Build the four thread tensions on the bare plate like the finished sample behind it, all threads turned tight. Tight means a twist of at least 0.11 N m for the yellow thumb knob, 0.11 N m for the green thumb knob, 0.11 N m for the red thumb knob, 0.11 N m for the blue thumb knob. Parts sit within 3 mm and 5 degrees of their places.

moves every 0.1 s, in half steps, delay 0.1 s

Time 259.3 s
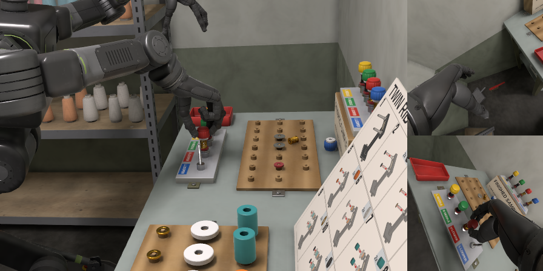C523 R495602513503600501591497541021t515530624i524566626m506566625r490540565l478539558e428547436 L484572640500600500401500488096t515512623i521394624m504394625r487393622l472396602e419560695

R497498503500604500500t503526490i498485495m499485494r500500497l501501497
R499498502499616498500t503528488i497484494m500484493r500500497
R499498502499624498500t502530487i497483494l500500498
R501496502500628500500r500500497l500500498
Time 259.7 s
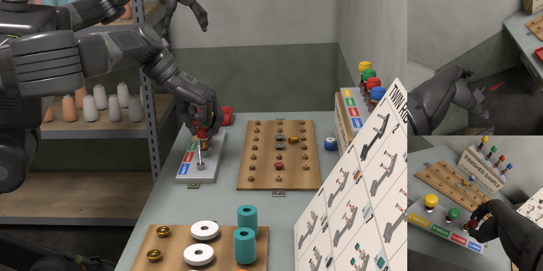C523 R495602513503600500596497473019t516530624i524565625m506564625r490540561l479540555e441542444 L484572640500600500401500488096t515512623i521394624m504394625r487393622l472396602e419560695

R501498502498626501500l500500498e595460610
R501498502498626501500e574448612
R500496500498626501500r500501498l500501498e552436608
R500496500500626500500e537452591
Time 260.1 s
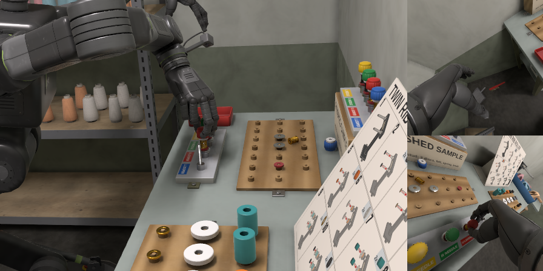C523 R496602513502600497544497410019t515530624i524565625m506564625r490540559l479540553e459534464 L484572640500600500401500488096t515512623i521394624m504394625r487393622l472396602e419559695

R499496498500626500500e528470575
R501496498500626500500t502529488i498485495r500501499l500501499
R501496498500628500500
R499498496500626500500e514520511
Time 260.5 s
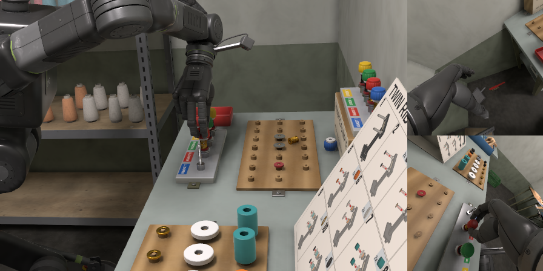C523 R496602514499600496463496407019t515530624i524565625m506564625r490541557l478541551e465528478 L484572641500600500401500488096t515512623i521394624m504394625r487393622l472396602e419560695

R499496496502624499500t503528489m500485494r499501499
R499496496502624499500
R499498496502624499500
R499498496500624500500t504527490i498486496m499486494r500501499
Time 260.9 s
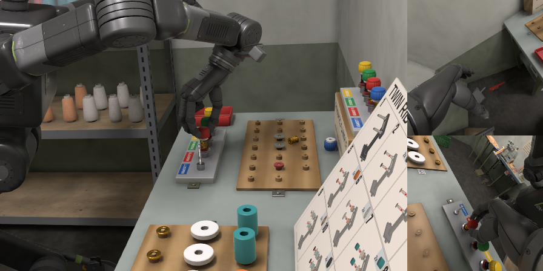C523 R496602513497600499406497465019t513530624i524564625m507565625r490542556l478542551e467532478 L484573640500600500401500488096t515512623i521394624m504394625r487393622l472396602e419559695

R496496495500626500500t506526490i498487496
R497496497500626500500t508525491i497488496
R498496499502614499500i497490497e448526415
R498496499502594499500t511523492i497491497m499486494
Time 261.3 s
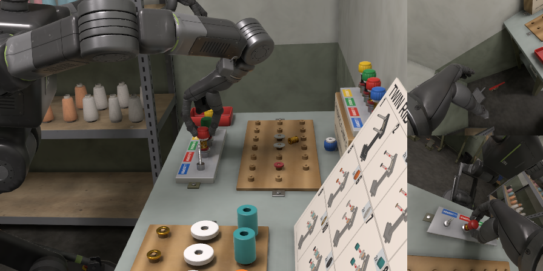C523 R496602513497600501411496546018t509531623i525562625m506565626r490543556l478542551e461535466 L484572640500600500401500488096t515512623i521394624m504394625r487393622l472396602e419559695

R498496501500562500500t512522493
R499496502500532500500t513521493i498492497
Rt514521493
R501496502
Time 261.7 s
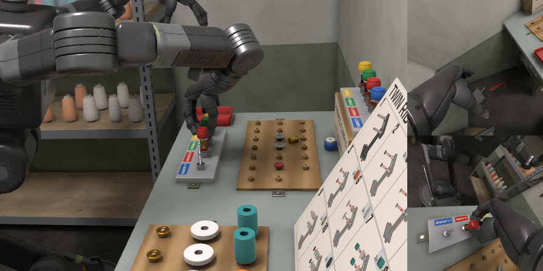C523 R496602512497600503434496575018t509531623i525562625m506565626r490543556l478542551e454539455 L484572640500600500401500488096t515512623i521394624m504394625r487393622l472396602e419560695

Rt514522492i497492497
Rt514523492i497491497
Rt514524491i497490496m500485493
Rt514525491i497489496m500484493
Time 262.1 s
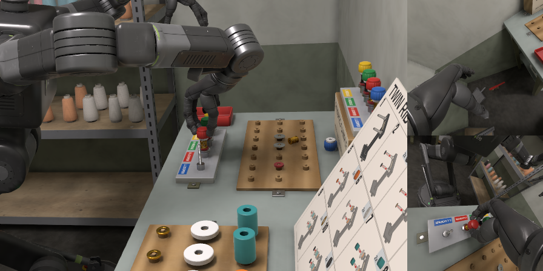C523 R496602513497600503434496575018t510531623i524563625m506565626r490543556l478542551e454539455 L484572640500600500401500488096t515512623i521394624m504394625r487393622l472396602e419560695

hold
Rt514526490i497488496
hold
Rt514526490
Rt514526490
Rt508514496i498494498m499491497
Rt499500500i500499500m500499500
Rt499499500i500501500m500501500
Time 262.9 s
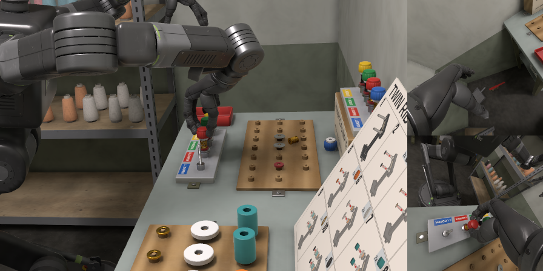C523 R496602513497600503433496574019t512530624i525563625m507566626r490543556l478542551e454539455 L484572640500600500401500488096t515512623i521394624m504394625r487393622l472396602e419560695

Rt500499500i500502500m500502500
Rt501499500i500502500
Rt501498500i500502500m500503500
Rt502494500i499505500m500504499r500499504l500499503
Rt503495500i499506500m500503499
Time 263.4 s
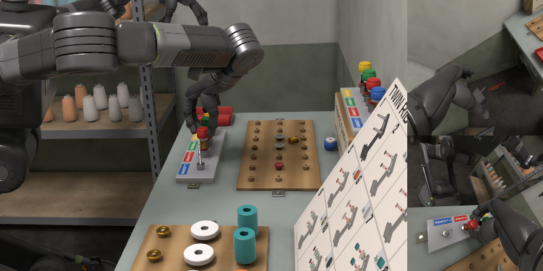C523 R496601513497600503434496575025t511528624i525566625m507568626r490543556l478542551e454539455 L484572640500600500401500488096t515512623i521394624m504394625r487393622l472396602e419560695

Ri499504500r500498507l501498506
Rl500499504
Ri500499500r500500504l500500503
Rr500500502l500500502
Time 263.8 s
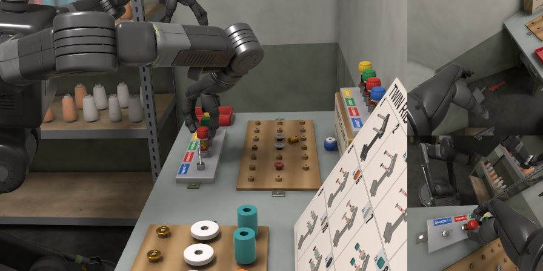C523 R496601513497600503434496575033t514523624i524571625m507571625r490541562l478540556e454539455 L484572640500600500401500488096t515512623i521394624m504394625r487393622l472396602e419560695

Rr500500502
hold
Rt501500500r500500502l501500501
R498496501i500501500r500499501
R498486501l501500501
R500472500499496498500
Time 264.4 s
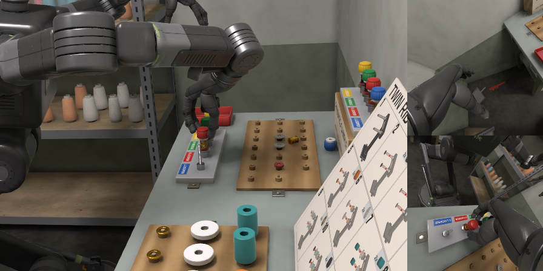C523 R496601513497600503434496575033t515523624i524571625m507571625r490540566l479540559e454539455 L484572640500600500401500488096t515512623i521394624m504394625r487393622l472396602e419560695

R511460501499474498500
R526456505500446500500
R540474509498416501500
R549494511498394501500e578500619
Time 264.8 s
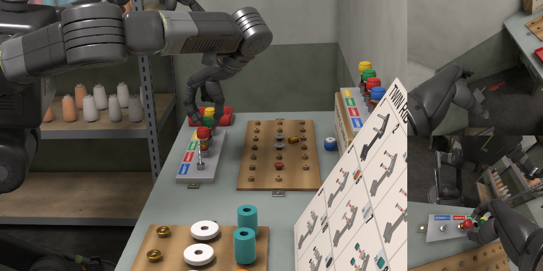C523 R499594513497600502419496558034t515523624i524571625m507571625r490540566l479540559e457536460 L484572640500600500401500488096t515512623i521394624m504394625r487393622l472396602e419560695

R547510511498384501500e568506620
R545512510500382500500e552500612
R538514508500382500500e534486601
R537514506499382498500e520478584
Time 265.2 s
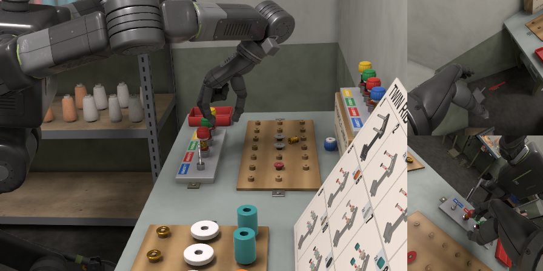C523 R508596515496600500401496487034t515523624i524571625m507571625r490540566l479540559e470537481 L484573640500600500401500488096t515512623i521394624m504394625r487393622l472396602e419560695

R535514504498380499500e512480563
R537516504498380499500
R537514504498380501500
R535514504500382500500
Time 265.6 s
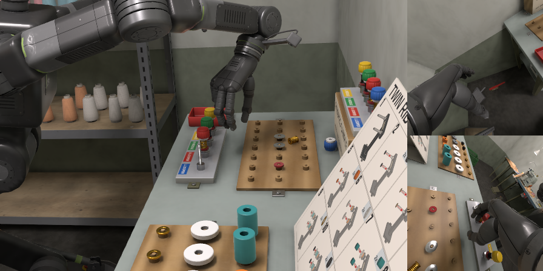C523 R516599516498600497440496420034t515523624i524571625m507571625r490540566l479540559e472533493 L484573641500600500401500488096t515512623i521394624m504394625r487393622l472396602e419560695

R533514505499384498500
R535516504501382498500e482476468
R537516504500382500500
R537518504500384500500e480508433
